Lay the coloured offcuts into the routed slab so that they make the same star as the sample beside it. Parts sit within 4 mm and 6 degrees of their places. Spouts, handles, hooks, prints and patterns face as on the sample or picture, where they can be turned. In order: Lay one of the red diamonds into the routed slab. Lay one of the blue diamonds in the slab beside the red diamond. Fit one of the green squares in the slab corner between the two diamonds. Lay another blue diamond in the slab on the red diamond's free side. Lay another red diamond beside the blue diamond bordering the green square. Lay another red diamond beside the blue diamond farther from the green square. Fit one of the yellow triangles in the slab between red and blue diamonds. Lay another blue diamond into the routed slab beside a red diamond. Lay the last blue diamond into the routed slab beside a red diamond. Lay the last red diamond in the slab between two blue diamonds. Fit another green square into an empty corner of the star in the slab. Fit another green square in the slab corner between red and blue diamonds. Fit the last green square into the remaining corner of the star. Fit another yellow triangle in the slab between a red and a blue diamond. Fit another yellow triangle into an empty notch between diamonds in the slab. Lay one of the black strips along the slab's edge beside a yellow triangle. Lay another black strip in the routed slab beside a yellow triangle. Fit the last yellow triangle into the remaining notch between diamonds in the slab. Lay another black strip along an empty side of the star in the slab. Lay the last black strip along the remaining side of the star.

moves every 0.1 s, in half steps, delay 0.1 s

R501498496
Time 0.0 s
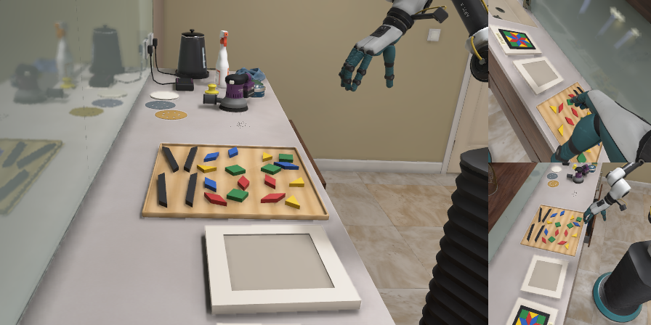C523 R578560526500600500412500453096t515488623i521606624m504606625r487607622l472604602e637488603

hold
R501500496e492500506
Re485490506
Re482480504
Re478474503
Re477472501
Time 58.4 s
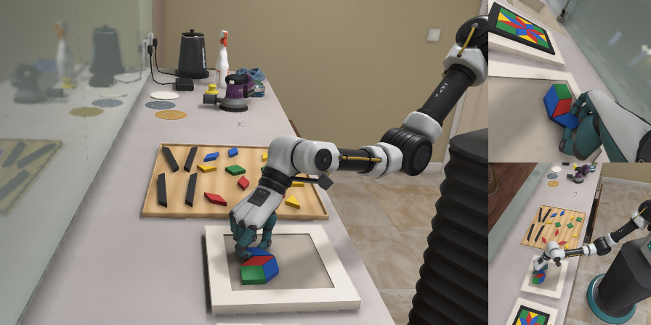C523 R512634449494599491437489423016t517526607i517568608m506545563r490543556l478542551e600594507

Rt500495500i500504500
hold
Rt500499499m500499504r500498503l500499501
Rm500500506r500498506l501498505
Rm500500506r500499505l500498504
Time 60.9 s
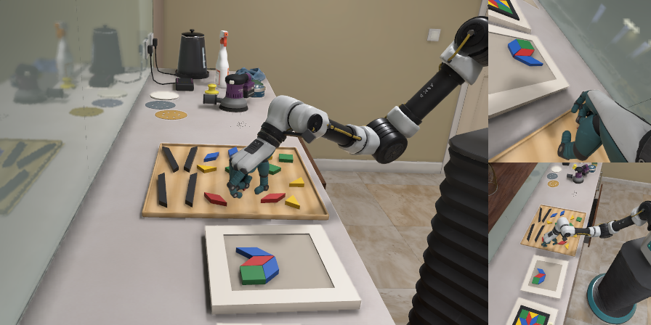C523 R509626501497600497419496441023t517520606i516574607m506543574r490541566l479539560e599602546

R495500614504516495500
R495504608503516497500
R496512598503514499500
R498518582501512498500
R499520565501510498500
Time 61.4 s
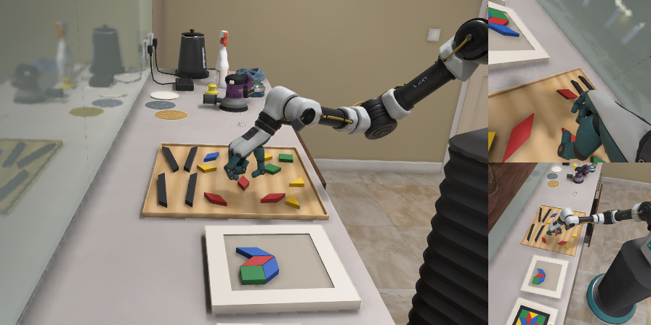C523 R507628528499600500412499452023t517520606i516574607m506543574r490541566l479539560e600595572

R499518548
R498516531500504500500
R499510516
hold
R502498501
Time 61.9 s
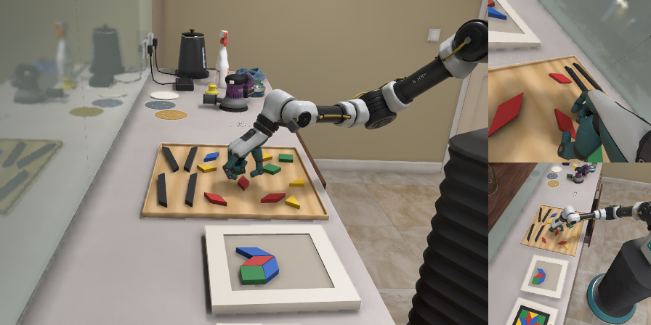C523 R506633537500600499410500456023t517520606i516574607m506543574r490541566l479539560e601590581

hold
hold
R503504497502502501500
R503512497
R504518495
R501516496502500501500
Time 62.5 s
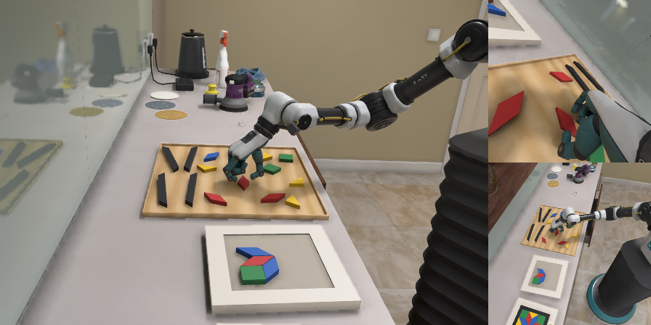C523 R507635537500600500410500457023t517520606i516574607m506543574r490541566l479539560e602592580

R501510498
hold
R503500499
hold
Rt500505500i500495500
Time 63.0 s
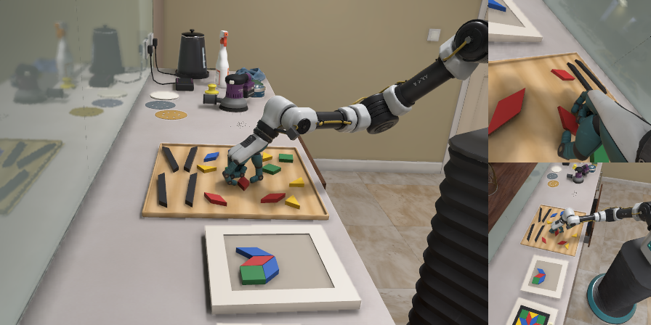C523 R506637537500600501410500457023t517520606i516574607m506543574r490541566l479539560e602593578

hold
hold
Ri501495500
Rt501502500
Rt500498500i500500501
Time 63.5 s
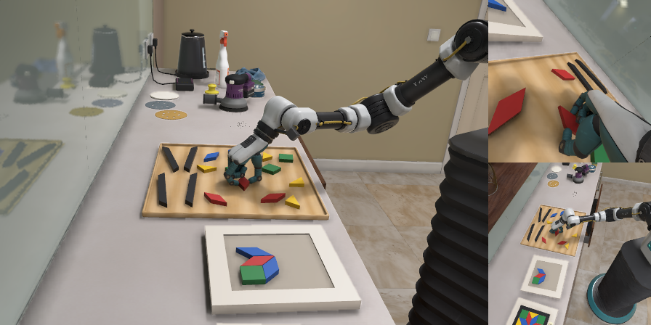C523 R507637537500600501410500457015t517525607i518567608m506543574r490541566l479539560e602593578

Rt500500499i500499499m500500499r500500499l500500499
Rt500503498i500497498m500500497r500500497l500500497
Rt500503499l501500497
Rt501504499i501495499m500500497r500500497
Rm500500497r500500497l501501498
Rt500504499m500500497l500500498
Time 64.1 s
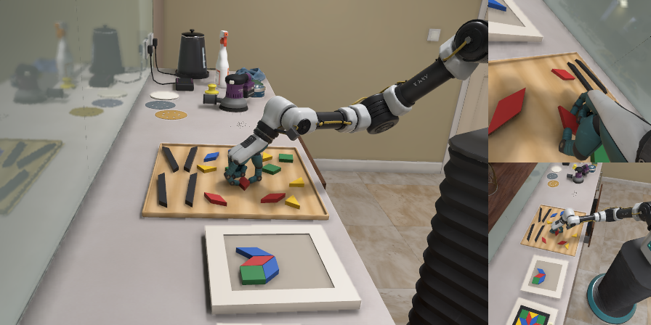C523 R506637537500600501410500457015t517525606i517567607m506543570r490541562l479540557e603593578

Rm500500497r500500497l500500498
R503494499m500500497r500501497l500500498
R503484499
R501472496m500500497r500501497l500501498
R504458487500498500500
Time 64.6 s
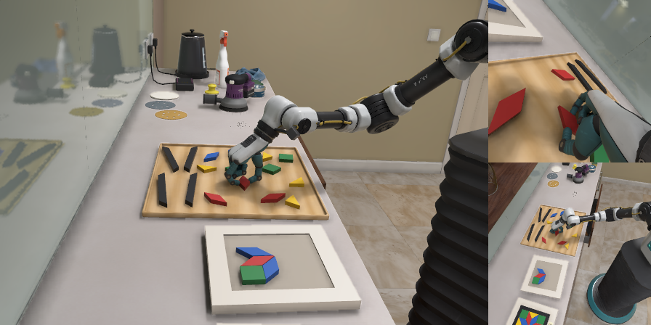C523 R507636537500600501410500457014t517526606i518567608m506543566r490541559l479540554e602592579

R507452473500496500500
R512452447500492500500i501494498m500501498r500501499l500501498
R517460425500490500500
R519470405500488500500
R523482396500486500500
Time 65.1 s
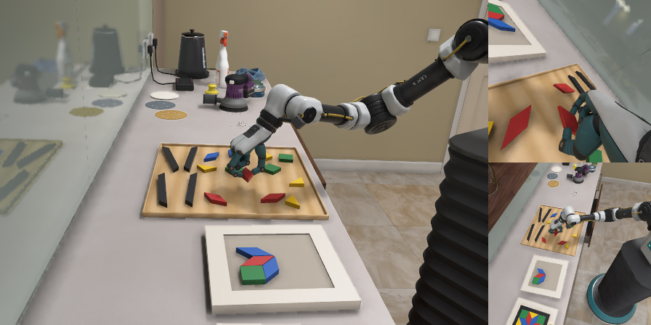C523 R509626526500600501412500452015t517526606i518567608m506544563r490542556l478542551e600595571

R523490389500486500500
R524494390500486500500
R525496388500486500500
R525496388500484500500
R525496388500484500500
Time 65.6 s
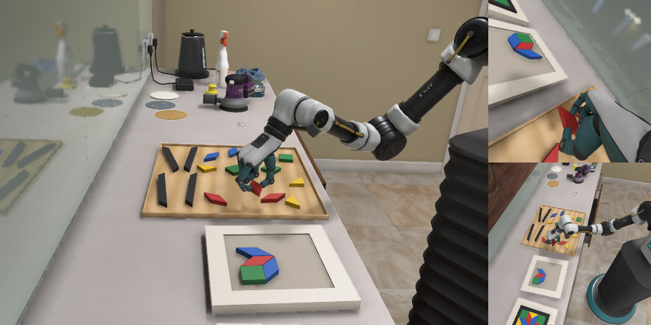C523 R514625500500600501419500442015t517526606i518567608m506544563r490542556l478542551e601604543

R524496390500486500500
R526498391500486500500
R526496391500486500500
R526496391499484502500
R524496390499486502500
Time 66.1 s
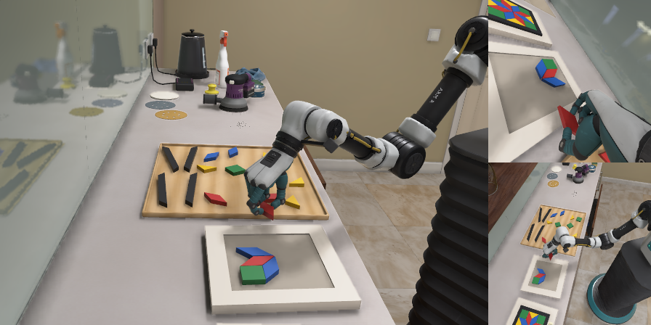C523 R519625475500600501426501433015t517526606i518567608m506544563r490542556l478542551e604603522

R524498390499486502500
R526500393500486500500
R524506403500486500500
R521510414500488500500
R517512432499490502500
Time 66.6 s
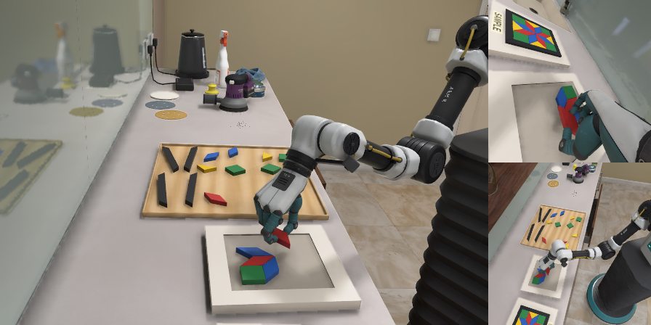C523 R525626450500600501435501424015t517526606i518567608m506544563r490542556l478542551e608597503

R513512448
R510512463500496500500
R508510475
hold
hold
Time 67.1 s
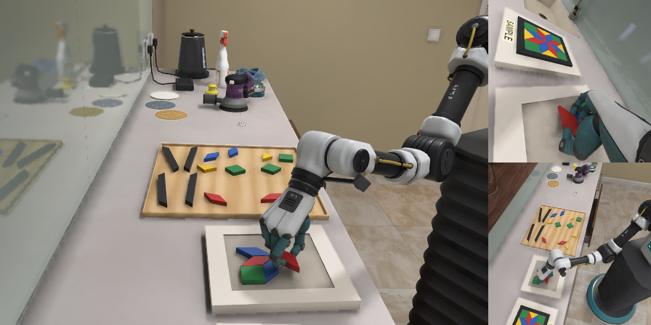C523 R527629437500600501439501421015t517526606i518567608m506544563r490542556l478542551e609593496

R504496499
hold
hold
R502506501
R502514501498500499500
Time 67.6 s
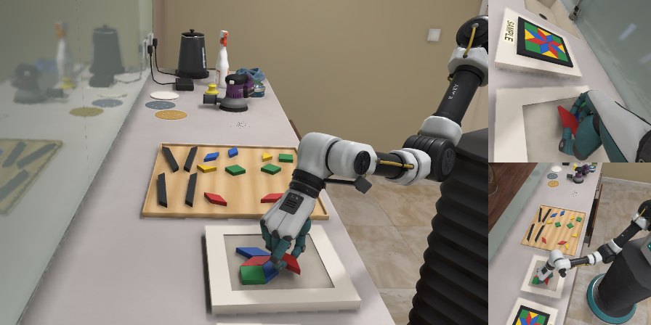C523 R527630437500600501439501421015t517526606i518567608m506544563r490542556l478542551e609593495

R502520501
R503516499
R503510499
R500504500
hold
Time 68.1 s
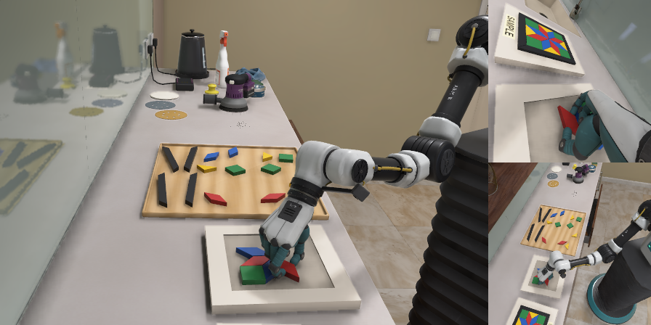C523 R527634437500600500439500421015t517526606i518567608m506544563r490542556l478542551e609594496

Rt500502499i500496499r500501500
Rt500501500i500499500r500501500
Rt500499500i500501500r500499500
Rt500496501i500503500r500499500
Rt500495500i500504500
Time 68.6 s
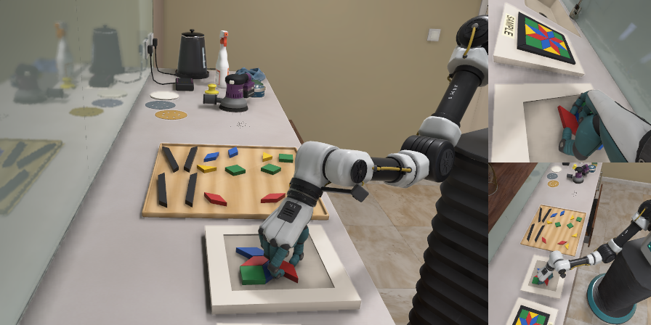C523 R527634437500600500439500421017t517525607i518569608m506544563r490542556l478542551e609594496

hold
Rt500499499m500499504r500499502l500499501
Rt499500500m500499507r500499506l501498505
Ri499501500m500498507r500499506l500499504
Ri499500499m500500506l500500505
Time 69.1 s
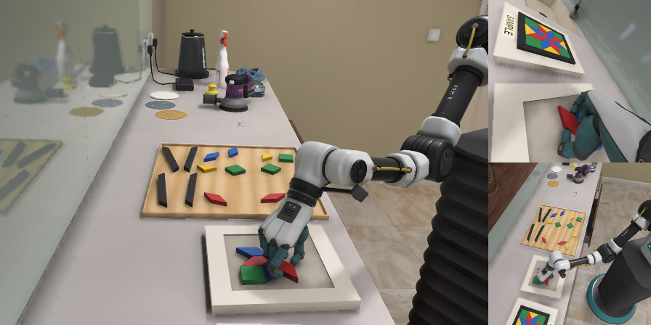C523 R527634437500600500439500421021t517521606i517572608m506543568r490541560l478540553e609594496

Rm500501505r500500502l500499504
Rr500500502l501499504
hold
Rm500500501r500500502
R504490499r500500502
R504478499
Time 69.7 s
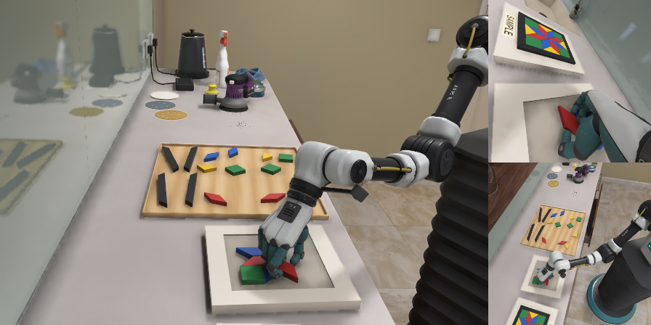C523 R527634437500600500439500421021t516521607i517572607m506544574r490541565l479539559e609594496

R499468510
R489464526500504500500
R477468549500508500500t500499499i500502500
R467476567500512500500
R459482583500514500500t500499500
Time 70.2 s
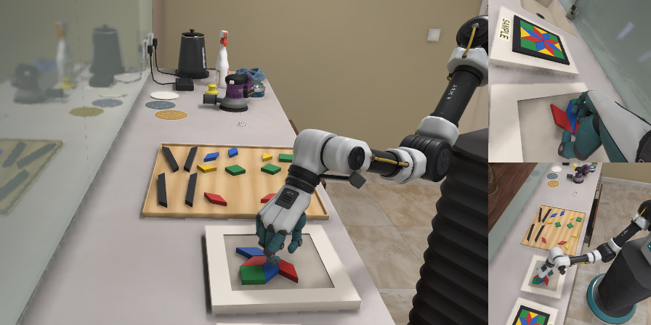C523 R525628442500600500437500423022t516521607i517572607m506544574r490541566l479539559e607594498

R455488595500514500500
R452492600500516500500
R452496600500516500500
R451496602500518500500
R451496602500516500500
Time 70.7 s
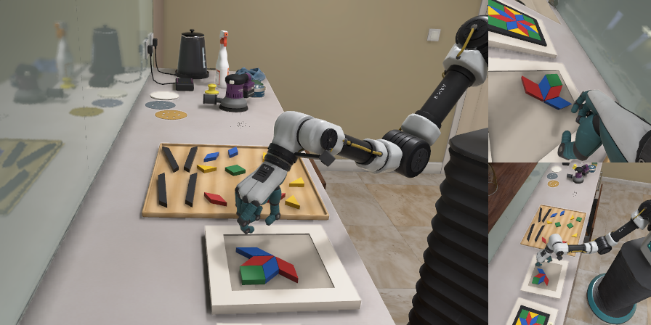C523 R513626464500600500428500431023t516520606i517574607m506544574r490541566l479539559e600597513

R449496601502516501500
R449496601502516501500
R452498600500518500500
R454500598500516500500
R456506593499516502500
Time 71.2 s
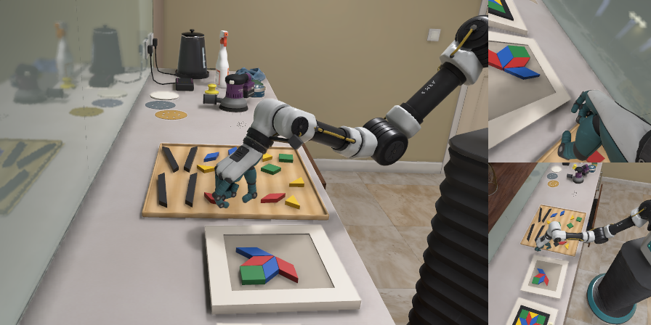C523 R499626491501600500418500443023t516520606i517574607m506544574r490541566l479539559e591595533

R461514584499514502500
R466518569500512500500
R473518554502510501500
R481516538
R491514527502504501500
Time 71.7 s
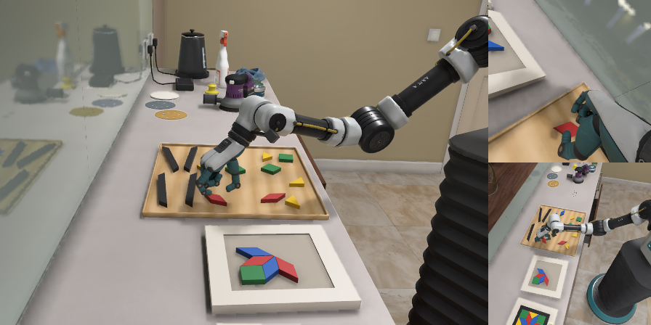C523 R490630508500600500413500451023t516520606i517574607m506544574r490541566l479539559e587593541

R497508516
hold
R502498501
hold
hold
hold
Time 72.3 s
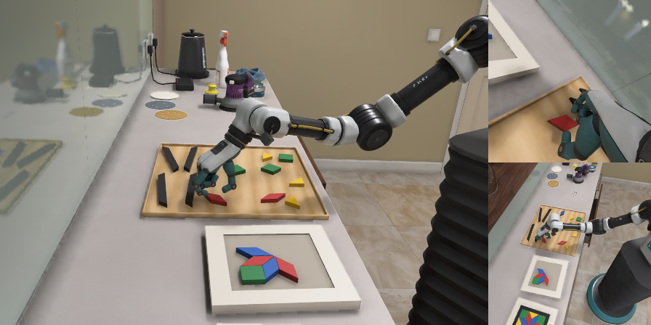C523 R489633512500600500412501453023t516520606i517574607m506544574r490541566l479539559e587592542

hold
R504504499499502502500
R504512499
R504516499
R503512499
R503508499
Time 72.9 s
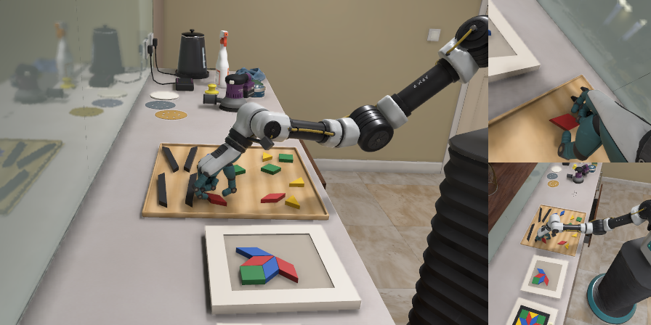C523 R489636512500600500411500454023t516520606i517574607m506544574r490541566l479539559e588593542

hold
hold
hold
Rt500505500i500495500
hold
Rt501505500
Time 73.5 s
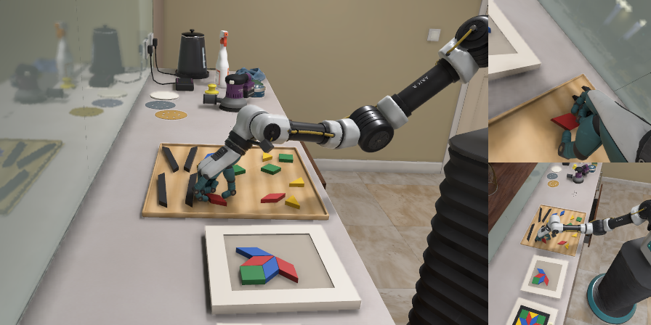C523 R489637512500600500411500454020t516522607i517571607m506544574r490541566l479539559e588593542

Ri501495500
hold
Rt499497500i500499500
Rt499500499i500499499m500500499r500500499
Rt500503498i500497498m500500497r500500497l500500497
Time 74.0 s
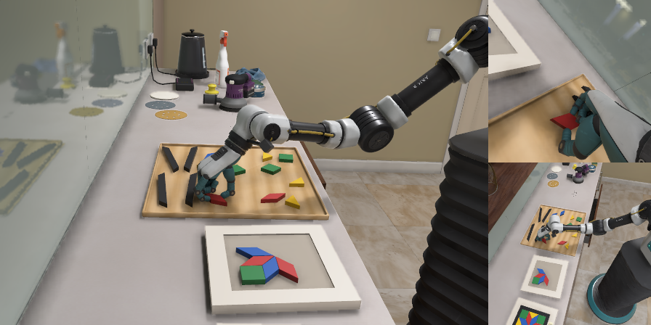C523 R489637512500600500411500454017t517523607i517567608m506544574r490541566l479539559e588593542

Rl501500497
Rt501504499i501495499m500500497r500500497
Rm500500497r500500497l501501498
Rm500500497l500500498
Rt500504499m500500497r500500497l500500498
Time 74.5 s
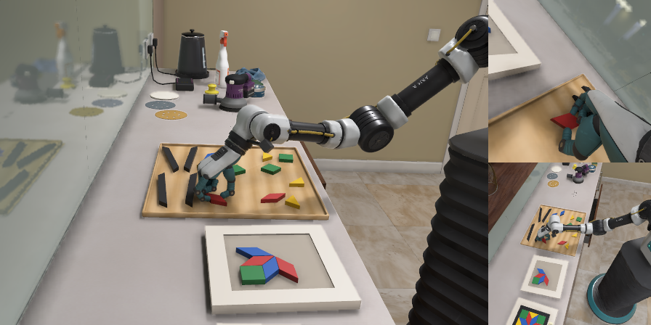C523 R489637512500600500411500454015t517526606i518567608m506544569r491541561l479540555e588593542

Rm500500497l500500498
R503484499m500500497r499500497l500501498
R505472497
R509456486497502501500i501494498m500500497r500501498l500501498
R518450472498504499500
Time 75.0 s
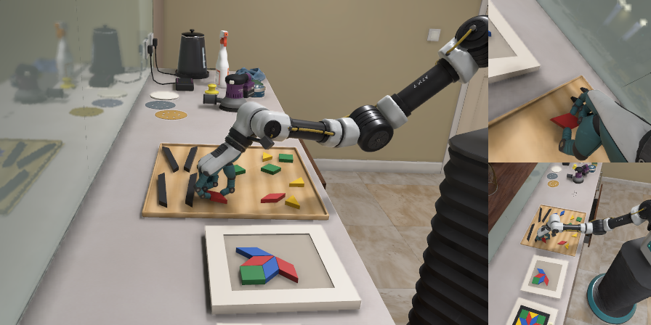C523 R489633511500600500411499454015t517526607i518567608m506544565r490541558l478541552e588593542

R531452447500510500500
R540458425500514500500i500495498m500501499r499501499l500501499
R548470407500516500500
R554480398500518500500
R557490395500520500500
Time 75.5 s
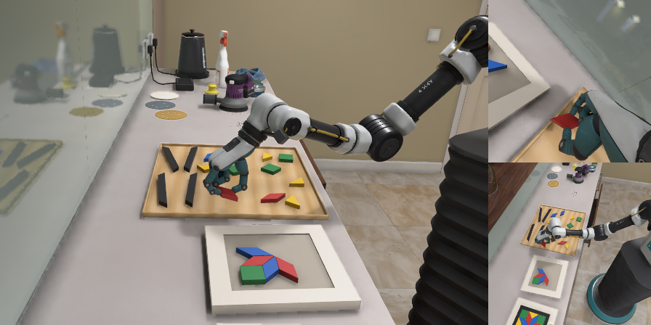C523 R498625493500600499407499464015t517526607i517567608m506545563r490542556l478542551e593597529

R557494395500520500500
R557498395500518500500
R554500398502518501500
R550506407502518501500
R545508418500516500500
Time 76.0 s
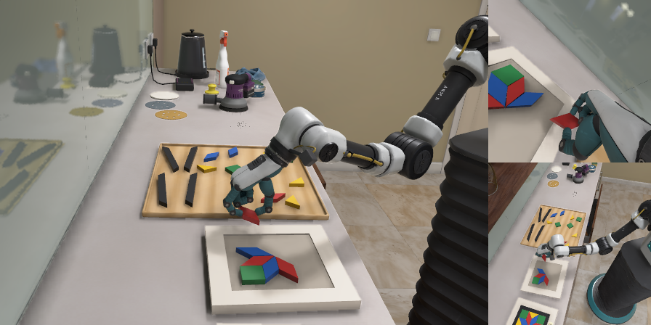C523 R511625468499600500402499480015t517526607i517567608m506545563r490542556l478542551e605598507

R538512432500512500500
R529512444500508500500
R521512463500506500500
R515510475
R508504488500502500500
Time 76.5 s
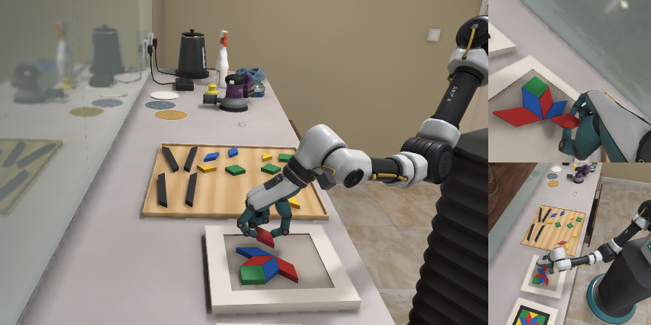C523 R517629456500600500401500487015t517526607i517567608m506545563r490542556l478542551e610596498

hold
hold
hold
R502506501499500497500
R502514501499500496500
R502520501
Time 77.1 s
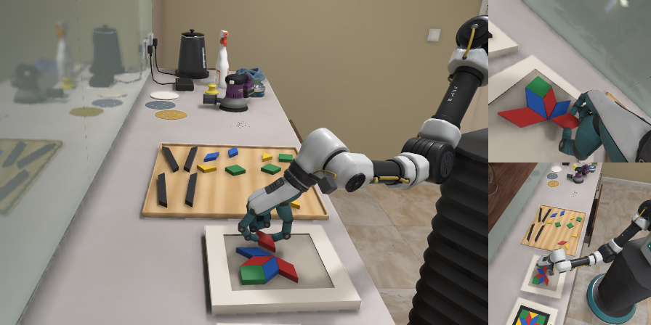C523 R517631456501600500401501487015t517526607i517567608m506545563r490542556l478542551e610596498

R502516501t499503498i501495498r500501499
R503510499
R501504498
hold
Ri501496499
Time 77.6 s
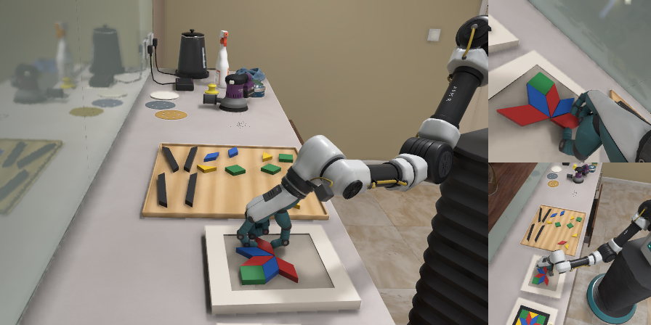C523 R517634456502600500401502487015t517526607i517567608m506545563r490543556l478542551e609596499

Rt500501500i500499500
Rt500499500i500501500
Rt500496501i500503500
Rt499495500i499504500
hold
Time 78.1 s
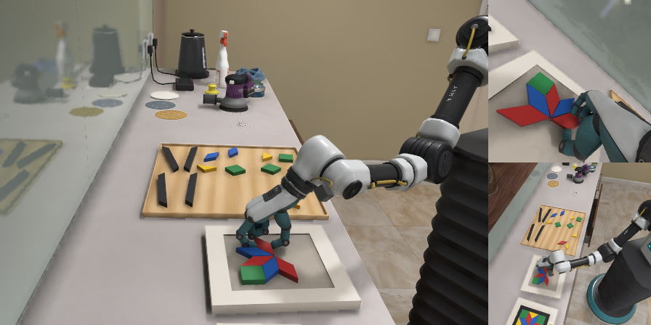C523 R517634456502600500401502487018t517524607i517569608m506545563r490543556l478542551e609596499

Rt500499499m500499504r500499504l500499503
Ri500501500m500498507
Rm500498508r500498507l501498506
Rm500500506r500499504l500499504
Rm500501504l500500503
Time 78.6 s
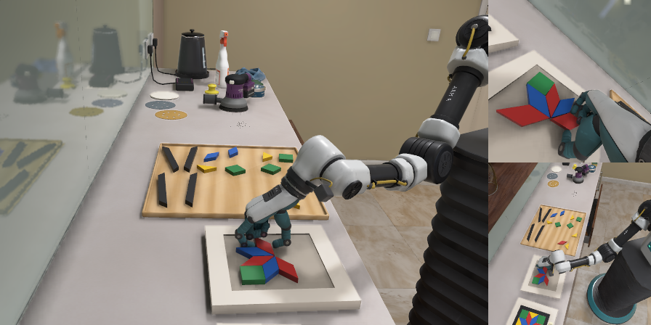C523 R517634456502600500401502487021t517521606i517572608m506543570r490541561l478540555e609596499

Rm500501503r500500502l500500502
Rr500499503
Rr500500502
R504488499r500500502l501500501
R504476499
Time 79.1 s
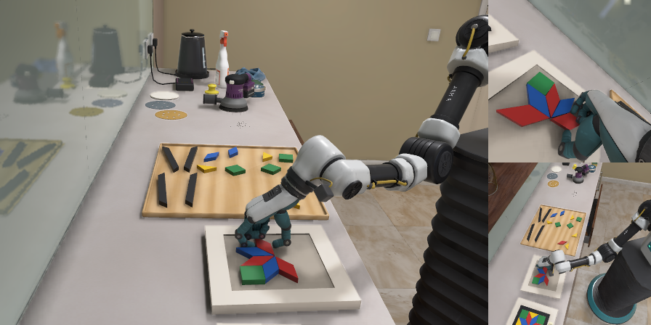C523 R517634456502600500401502487021t517522606i517572608m506544574r490540565l478540558e609596499

R507466511500502500500
R513464532500508500500l500499501
R522470560500516500500t500499500i500502499
R531478584500522500500
R534486598502528501500
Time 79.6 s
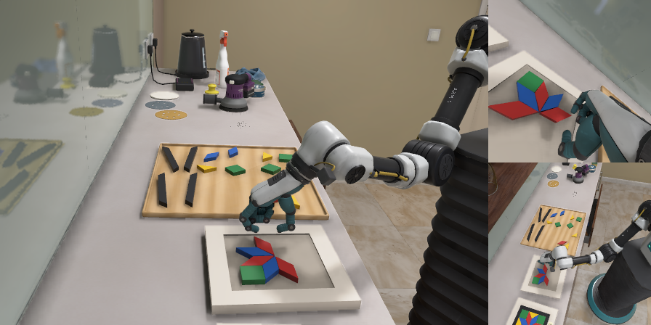C523 R520627466502600499400502496023t517521606i517573607m506544574r490540566l478539560e613600503

R538490608502530501500
R540494613502532501500
R539496615500532500500
R541498615500532500500
R541498615502532501500
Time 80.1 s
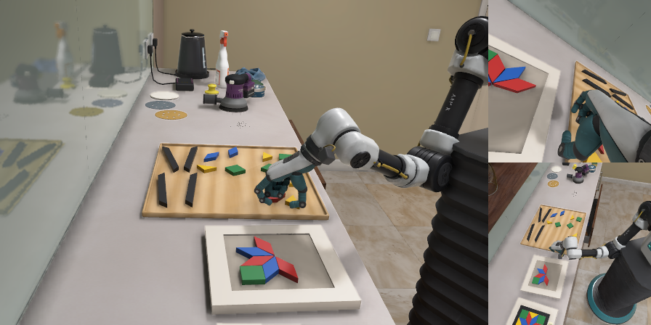C523 R529626493501600499402501522023t517521606i517574607m506544574r490540566l478539560e620609518

R541498615502530501500
R539498615502530501500
R539498615500532500500
R538500612500532500500
R538504608503530499500
